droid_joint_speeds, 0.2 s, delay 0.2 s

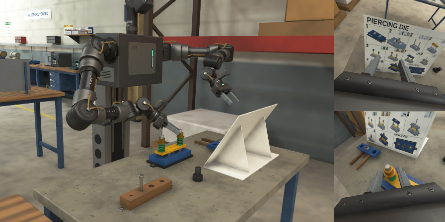R joints 35 40 -88 131 19 -57 -139, 419 -60 129, 63 54 -56, 65 -76 0, 40. L joints 93 41 -106 129 -61 -59 -21, 575 216 261, 80 -10 -59, -13 -99 0, 52. Torso joints 834. Camera 1187 -1156 506, -59 78 -21, 79 61 4

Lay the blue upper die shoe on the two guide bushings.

[0.31, 0.40, 0.02, 0.02, -0.24, 0.03, 0.65, 0.64, -0.58, 0.39, 0.09, -0.15, 1.10, 0.63, -1.66, 0.53, 0.000]
